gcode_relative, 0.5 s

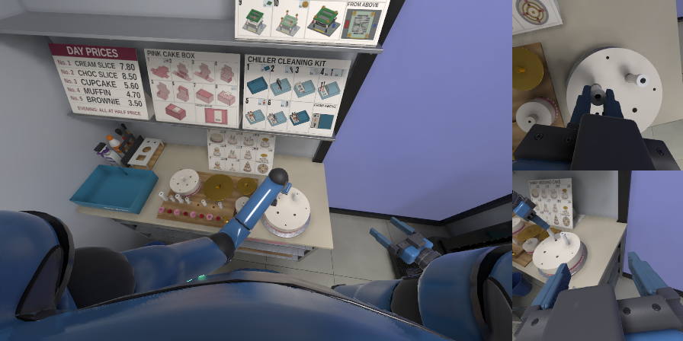R 332 -464 291, 81 42 -41, 46 -89 0, 94. L 528 -91 183, 30 -15 -94, -45 -89 0, 23. Base. Camera 103 5 940, 58 4 -82, 7 -100 0

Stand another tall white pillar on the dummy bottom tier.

T2 G91 G1 X0.6 Y-0.5 Z-18.8 A0.0 B0.0 C0.0 S0.0
